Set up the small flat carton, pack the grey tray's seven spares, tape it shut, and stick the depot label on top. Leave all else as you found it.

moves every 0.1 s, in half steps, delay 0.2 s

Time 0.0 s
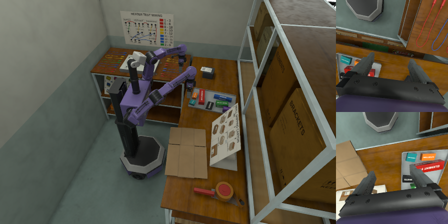C546 R542765563500600500519500598094e477728513 L531770661500600500519500598094e465708610

hold
R500496500 L500496500
R500486500e500486500 L500486500e500486500
R500470500e500470500 L500470500e500470500
R500452500e500454500 L500452500e500454500
R498438499e498446504 L498438499e497444501
R498434499e500442504 L498432499e497442501
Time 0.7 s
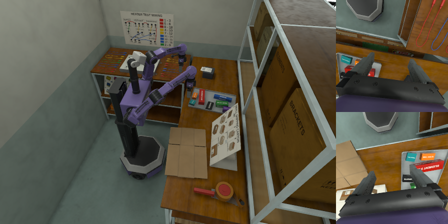C546 R542763563500600500519500598094e477726513 L531769661500600500519500598094e465706611

R500434500e498442504 L498432499e497442501
R500438500e499442502 L500438500e500442500
R500440500e499442502 L500440500e500442500
R500442500e500442500 L500442500e500442500
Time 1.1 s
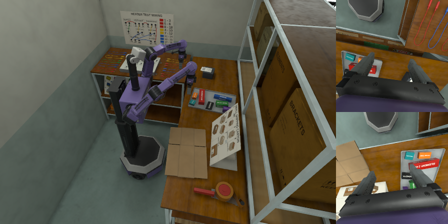C546 R542753563500600500519500598094e477718513 L531759661500600500519500598094e464698611

R500442500e500442500 L500444500e500442500
R500442500e500442500 L500444500e500442500
R500442500e500442500 L500442500e500442500
R500442500e501442498 L500442500e500442500
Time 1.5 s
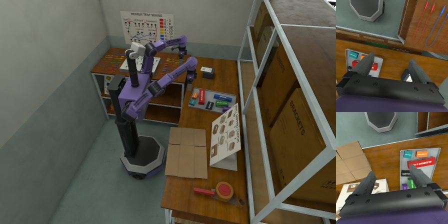C546 R542744563500600500519500598094e477709514 L531750661500600500519500598094e464689611

R500444500e501442498 L501444498e500442500
R501452498e501442494 L500452500e503442499
R501466498e501454492 L500466500e503454499
L500482500
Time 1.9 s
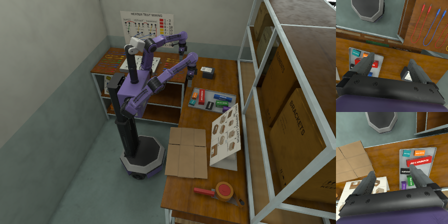C546 R542735563500600500519500598094e477700514 L531741661500600500519500598094e464680611

hold
R500498500
hold
hold
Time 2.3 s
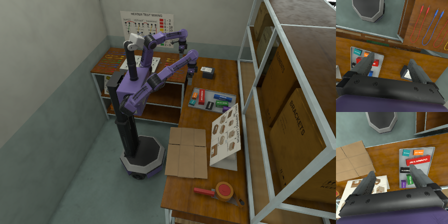C546 R542731563500600500519500598094e477694513 L531737661500600500519500598094e465674611

L498498499
hold
B500500502
B499500507
B497500515
B496500525
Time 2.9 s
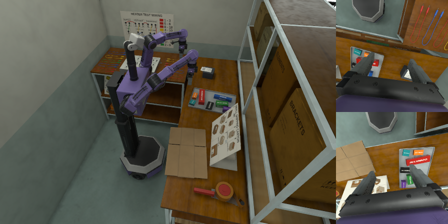C546 R542731563500600500519500598094e477694513 L531737661500600500519500598094e465674611

R496498505 B495500534
L496500505 B493500542
R498500504 B491500550
B490500557
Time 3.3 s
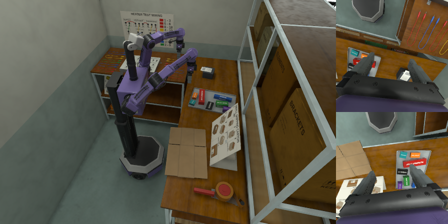C546 R541731570500600500513500599094e479694516 L524736668500600500513500599094e461674613

B490499564
L497498501 B489499570
R499500502 B487499576
B486499580
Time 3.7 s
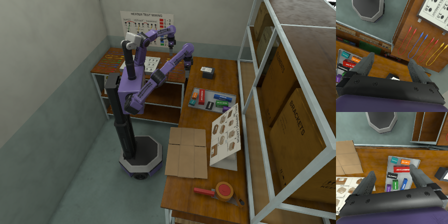C546 R535731590500600500498500600094e482694527 L503737683500600500498500600094e449674620

L496498500 B486499583
B486499586
R498498499 B485499588
B485499590
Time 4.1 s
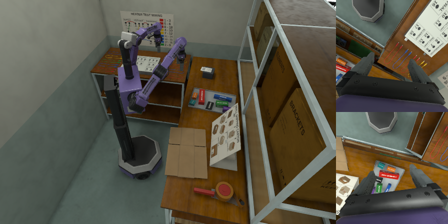C546 R522731615500600500476500597094e484694542 L470737700500600500476500597094e431674625

B485499590
B485499589
B486499587
B486499584
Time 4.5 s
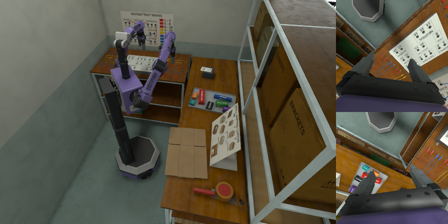C546 R501731639500600500453500588094e482694559 L429737708500600500453500588094e410674627

B487499581
B487499576
B488499571
L503500499 B489499564
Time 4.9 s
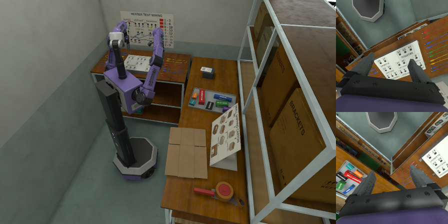C546 R475731656500600500433500574094e476694574 L390737707500600500433500575094e391674623

B490499558
R503500499 B492499550
R504500500 B493499542
R504500500 B494499533
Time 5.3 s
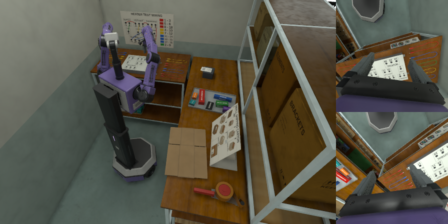C546 R453731666500600500421500561094e470694585 L360737699500600500421500561094e376674617

L504500502 B495499525
R503500497 B497500516
R503500497 L504498500
B496500497
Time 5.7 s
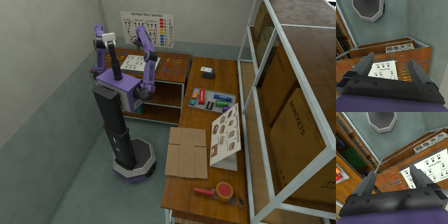C546 R441731669500600500415500552094e465694590 L344737693500600500415500552094e369674613

B489500484
B480500470
R500496491 L501496494 B471501456
B462502445
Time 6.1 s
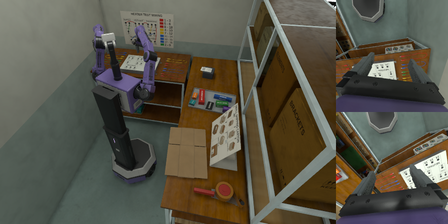C546 R440731668500600500415500552094e464694588 L344737692500600500415500552094e368674611

R501496492 B455502435
L502498496 B449503428
B445504421
R498500499 L500500500 B442504416
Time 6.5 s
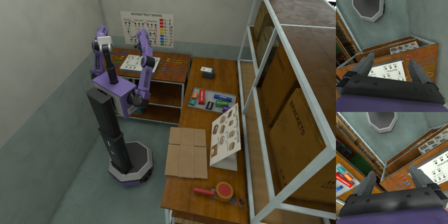C546 R448731648500600500423500564094e461694567 L356736685500600500423500564094e368674603

R499498497 B441505416
B441505416
B442505418
B445504425
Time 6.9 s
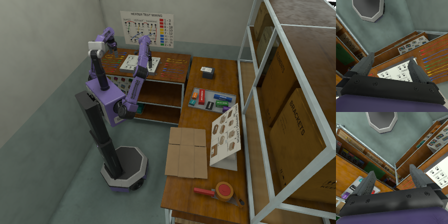C546 R453731615500600500439500579094e448694533 L373736672500600500439500579094e366674589

B450504431
L498502504 B457503440
R500502504 B464502450
B472502463
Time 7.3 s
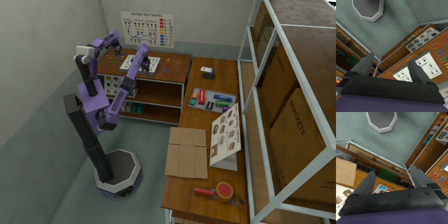C546 R452730583500600500458500591094e429694504 L385736656500600500458500591094e361674577

L500502504 B481501474
R502502505 L500502504 B490501487
L500502504 B498501492
B505501483
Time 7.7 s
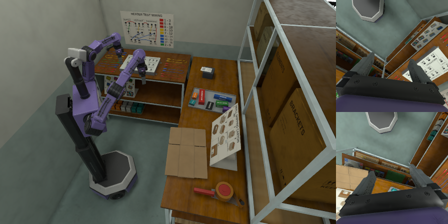C546 R447730566500600500469500595094e416694491 L390736647500600500469500595094e357674571

B510500466
B514500448
L509500493 B517500435
B519499427
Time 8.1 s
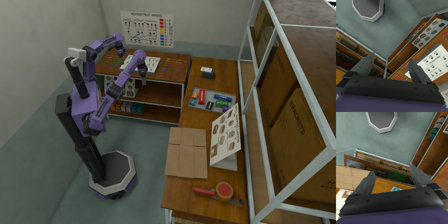C546 R450731563500600500473500596094e415694488 L396737646500600500473500596094e360674570

R502500494 B521499422
B521499421
B521499424
B519499429
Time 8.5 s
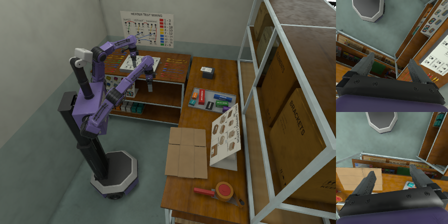C546 R466731541500600500492500600094e417694476 L429737633500600500492500600094e378674567

B516499439
B512500453
R495498502 L495498502 B508500470
R495498507 L493498506
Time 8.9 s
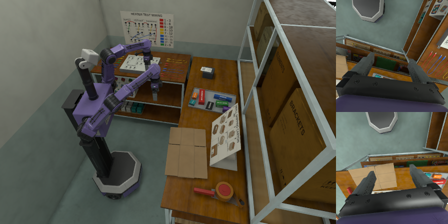C546 R477731518500600500511500599094e416694463 L458737615500600500511500599094e396674560

R496498509 L492498508
hold
L497500503
hold
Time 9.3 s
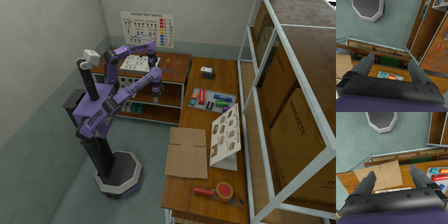C546 R479731511500600500516500599094e416694459 L466736609500600500516500599094e400674557

hold
hold
hold
hold
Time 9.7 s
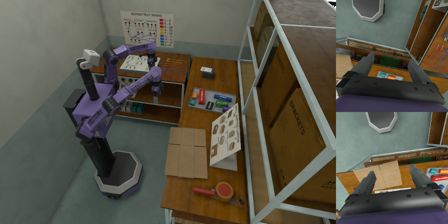C546 R479731512500600500516500599094e416694460 L465737610500600500516500599094e400674557

R500500500
R505506493498502499500
R511514485496504498500
R519524476493508495500e509506484
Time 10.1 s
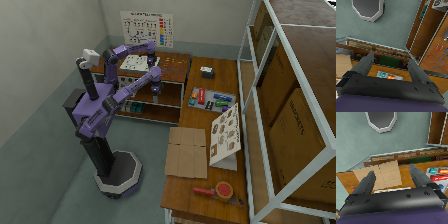C546 R479731512500600500516500599094e416694460 L465737610500600500516500599094e400674557

R529534464491510492500e515512476
R537544455488512488500e521516468
R545554446485514485500e523520462
R554564436482516481500e526524455
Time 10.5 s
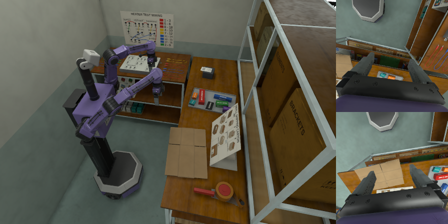C546 R481734509502600497519502598094e417695458 L465737610500600500516500599094e400674557

R561570430480518476500e529530449
R566576428480518470500e530538441
R570580428483518464500e530544435
R574580430486516457500e529552428
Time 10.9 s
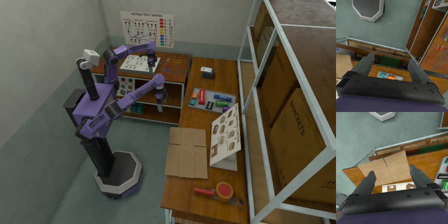C546 R489743500510599488528509596094e421698452 L465736610500600500516500599094e400674557

R576576435491512450500e530558421
R579572443496510444500e526568415
R578562455504506436500e523574412
R574550469512504431500e516582409
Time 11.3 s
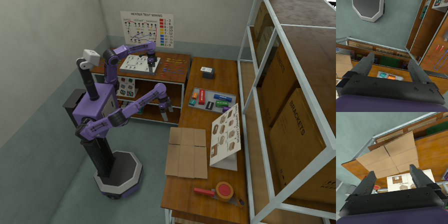C546 R500755489529593478538510592094e426706441 L465737610500600500516500599094e400674557

R565534485521498426500e508588405
R555516498532494422500e502598405
R544492510540488417500e490598402
R531464520546482413500e480598404
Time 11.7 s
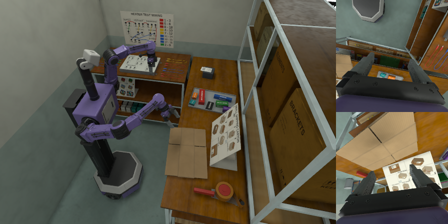C546 R512764483558579480542492591094e429718428 L465737610500600500516500599094e400674557

R518428529544470408500
R505396544538454403500
R487374560521438400500e461556429
R463378575505422404500e461538439
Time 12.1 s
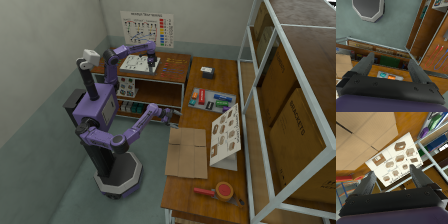C546 R519761485588548500523458587094e427732413 L465736610500600500516500599094e400674557

R434404587484414412500e460522446
R406450592465408426500e462514453
R385502590449410441500e460512452
R374554574435414454500e460510456
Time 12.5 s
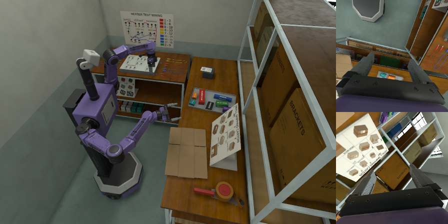C546 R515742495593499536468452582094e421739403 L465737610500600500516500599094e400674557

R373602552422422468500e462512462
R381642523411432479500
R397670490403444486500e461510464
R417686455399458491500e460514465
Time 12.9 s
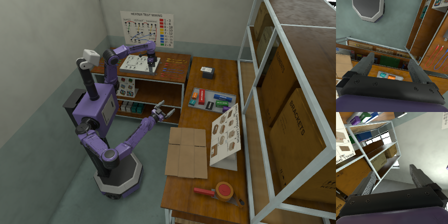C546 R497746507566493575425490565094e415740396 L465737610500600500516500599094e400674557

R441690420398472495500e463514471
R465684389395488496500e463510471
R485668365398500495500e465508474
R499644347401510492500e466506477
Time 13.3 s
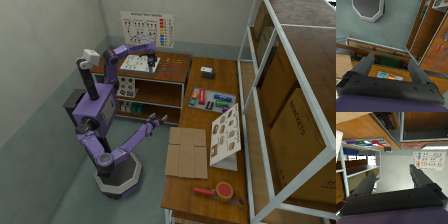C546 R483772504545531584411523539094e409742391 L465737610500600500516500599094e400674557

R512618337408518491500e466504477
R520592334414522487500e471502481
R524564338422526484500e474502484
R527540346429528482500e479502484
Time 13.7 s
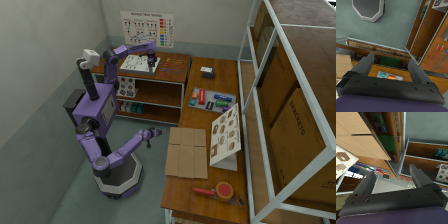C546 R481796483548567557413543523094e403743387 L465737610500600500516500599094e400674557

R525522358439528480500e479502489
R522508374447526481500e481500488
R519498391456524481500e486500492
R517490411463520484500e488500493
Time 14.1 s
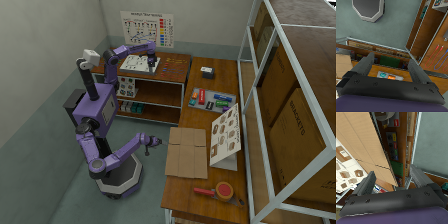C546 R485805459560577522420558515094e399744384 L465737610500600500516500599094e400674557

R512488431471516485500
R509490449479512489500
R505492467486508492500
hold
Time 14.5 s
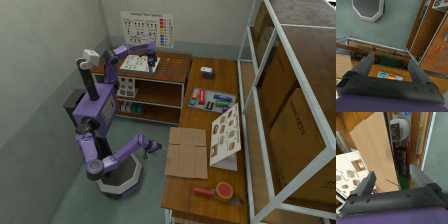C546 R487804444568573499427568510094e396744383 L465737610500600500516500599094e400674557

hold
hold
hold
hold
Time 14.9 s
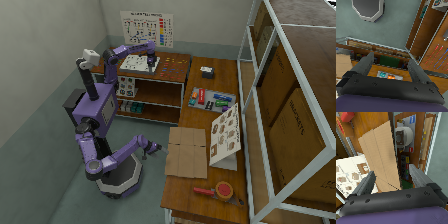C546 R488803440570571492430571508094e396744382 L465736610500600500516500599094e400674557

L500502500
L502506501503502503500
L506516502508504508500e511500500
L510528502513508515500e518502503
L516542503522514520500e525504507
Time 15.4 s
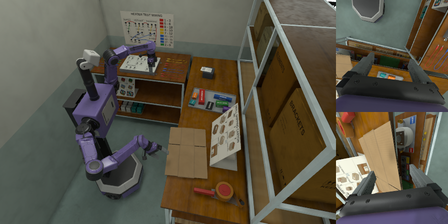C546 R488803440570571492430571508094e396744382 L465737610499600500516500599094e400674557

L523552503528520525500e534508506
L531562505535526526500e541512505
L540570502540532528500e550514506
L553576499543540527500e553518508
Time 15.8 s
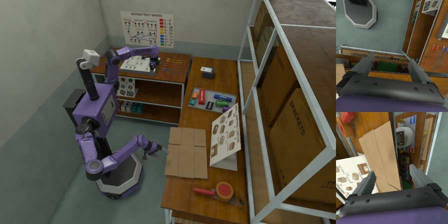C546 R488803440570571492430571508094e396744382 L467743611489599512524491597094e404675558

L568582490546550524500e560522508
L584588478546560520500e563528510
L602594461544570515500e566532509
L616600439539580510500e568536510
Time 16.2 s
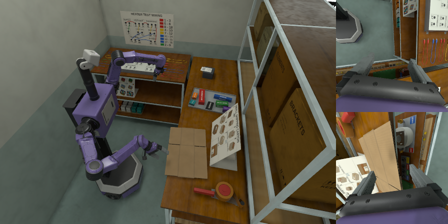C546 R488803440570571492430571508094e396744382 L475755610480591537546475585094e412677559

R500500500 L629606410532588503500e567538512
L636612378521596496500e567542512
L636614341511600490500e564544513
L629612308500602485500e562546514
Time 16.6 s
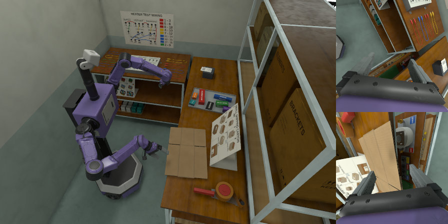C546 R488803440570571492430571508094e396744382 L493770601495579561577465552094e422683561

L615606275488604482500e559548515
L594594249476602479500e554550517
L571578230468598479500e549550517
L547558222461594479500e545550517
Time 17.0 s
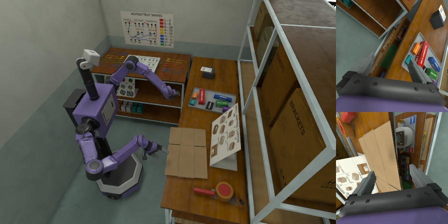C546 R488803440570571492430571508094e396744383 L513788573532578554591459506094e433690563

L525534225456588481500e542548518
L505512238453580482500e538544519
L488492255453572482500e533542519
L477476281454564485500e529540519
